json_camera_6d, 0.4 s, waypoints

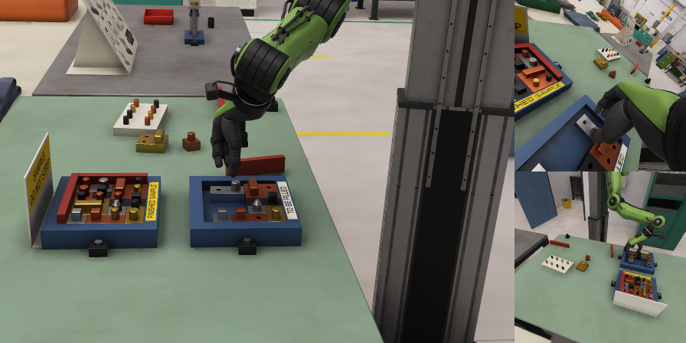R -51 -13 1239, -5 94 35, -35 -34 87, 33, tips 15 23 124, 24 71 126, 6 70 125, -10 40 65. Base. Camera 558, 4 -92 -39
{"arm": {"position": [-0.051, -0.013, 1.239], "rotation": [-0.936, 0.080, -0.342, -0.348, -0.341, 0.873], "gripper": 0.033, "thumb": [0.015, 0.023, 0.124], "index": [0.024, 0.071, 0.126], "middle": [0.006, 0.070, 0.125], "ring": [-0.010, 0.040, 0.065]}, "base": [0.000, 0.000, 0.000]}

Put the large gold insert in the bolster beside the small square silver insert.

{"arm": {"position": [-0.050, -0.016, 1.238], "rotation": [-0.928, 0.084, -0.364, -0.370, -0.334, 0.867], "gripper": 0.033, "thumb": [0.015, 0.023, 0.124], "index": [0.024, 0.071, 0.126], "middle": [0.006, 0.070, 0.125], "ring": [-0.010, 0.040, 0.065]}, "base": [0.000, 0.000, 0.000]}
